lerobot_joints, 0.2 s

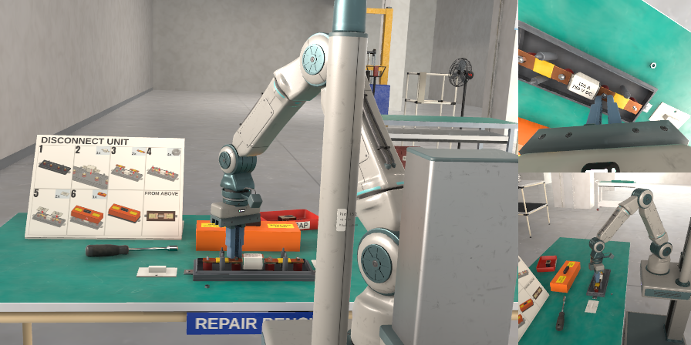R joints -31 24 3 112 -1 44 5, 445 255 900, 0 0 -100, -49 87 0, 9. Torso joints 469. Base. Camera -860 357 1339, 98 -11 -18, -11 -99 4
{"j1.pos": -31.0, "j2.pos": 24.5, "j3.pos": 2.9, "j4.pos": 111.8, "j5.pos": -1.4, "j6.pos": 43.5, "j7.pos": 5.2, "grip.pos": 8, "t1.pos": 469.3, "forward.pos": 0.0, "left.pos": 0.0, "turn_left.pos": 0.0}

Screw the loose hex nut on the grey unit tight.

{"j1.pos": -30.5, "j2.pos": 24.5, "j3.pos": 3.6, "j4.pos": 111.8, "j5.pos": -1.7, "j6.pos": 43.9, "j7.pos": 2.9, "grip.pos": 8, "t1.pos": 469.3, "forward.pos": 0.1, "left.pos": 0.0, "turn_left.pos": 0.0}
